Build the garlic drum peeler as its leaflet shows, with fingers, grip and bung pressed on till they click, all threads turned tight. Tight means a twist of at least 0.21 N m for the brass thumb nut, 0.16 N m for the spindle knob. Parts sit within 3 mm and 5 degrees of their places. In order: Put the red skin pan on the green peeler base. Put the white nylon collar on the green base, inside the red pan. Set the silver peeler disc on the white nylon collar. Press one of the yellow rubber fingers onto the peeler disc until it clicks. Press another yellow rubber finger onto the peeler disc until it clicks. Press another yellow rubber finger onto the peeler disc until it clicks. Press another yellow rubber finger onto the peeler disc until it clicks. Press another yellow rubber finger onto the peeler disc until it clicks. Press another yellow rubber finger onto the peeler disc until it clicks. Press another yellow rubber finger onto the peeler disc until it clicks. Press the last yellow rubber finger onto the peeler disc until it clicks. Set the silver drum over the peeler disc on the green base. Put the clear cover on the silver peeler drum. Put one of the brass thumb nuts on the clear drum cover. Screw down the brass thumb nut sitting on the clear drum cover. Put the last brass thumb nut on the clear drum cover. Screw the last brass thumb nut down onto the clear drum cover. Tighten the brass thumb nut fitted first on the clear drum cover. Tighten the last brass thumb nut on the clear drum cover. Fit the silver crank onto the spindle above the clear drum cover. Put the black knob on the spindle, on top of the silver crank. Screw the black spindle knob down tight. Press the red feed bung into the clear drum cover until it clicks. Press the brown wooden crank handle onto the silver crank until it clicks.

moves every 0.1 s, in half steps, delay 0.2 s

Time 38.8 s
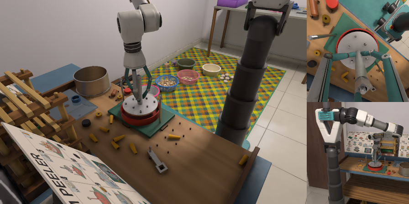C537 R486615407504600499583496444014t500488698i513508699m488507699e484513494

Rt500499500i501500500m499500500
Rt500499500i501501500m499501500
Rt500498500i501501500m499501500
Rt500494500i504503500m495503500
Rt500491500i506504500m493504500
Rt500492501i505503500
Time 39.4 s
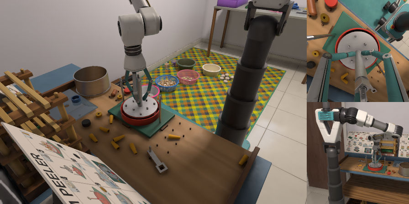C537 R486617406504600499583496444020t500485698i515509699m486509699e484514493

Ri503501500
Rm499500500
R503494500
R503482500
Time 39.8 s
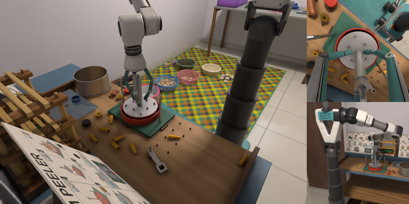C537 R486617406504600499583496444037t500475699i522513699m479513699e484514493

R503456500
R503428500
R503402500
R503386500
